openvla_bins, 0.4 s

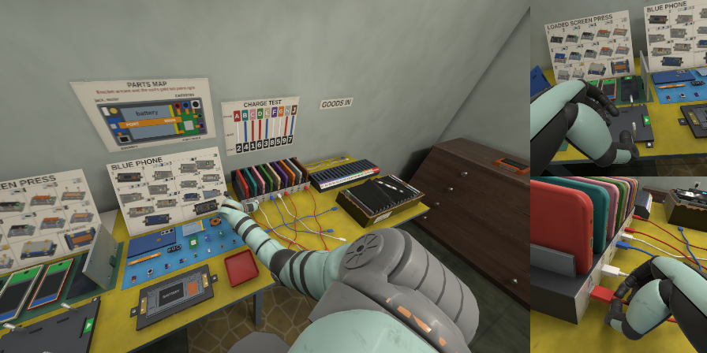R -75 153 847, -20 31 93, 95 -16 25, 0, tips 14 32 89, 16 46 90, 5 37 60. L -470 354 245, 37 41 83, 71 45 -54, 14, tips 14 -21 90, 14 -58 92, 5 -36 62. Base. Head -43 36. Camera 1462, 4 -79 -61

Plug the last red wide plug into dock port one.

127 126 130 128 129 129 0 128 122 131 127 133 132 128 128 126 128 128 128 128 128 128 44 128 128 128 128 128 128 128 128 128 128 128 128 128 128
